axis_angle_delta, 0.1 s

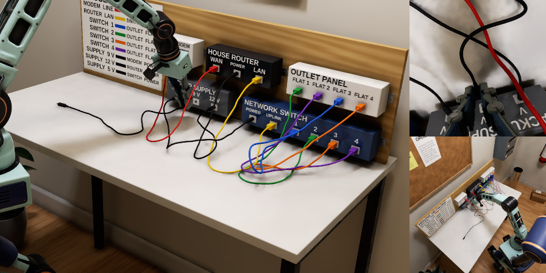R 652 121 866, 41 15 -90, -34 94 0, 10. Base. Camera -233 -1287 1492, 52 75 -41, 83 -55 4

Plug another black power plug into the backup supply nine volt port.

position: 1.0 0.5 -0.4; rotation: 0.30 -0.87 0.38 0.6; gripper: 0.0
base: 0.0 0.0 0.0
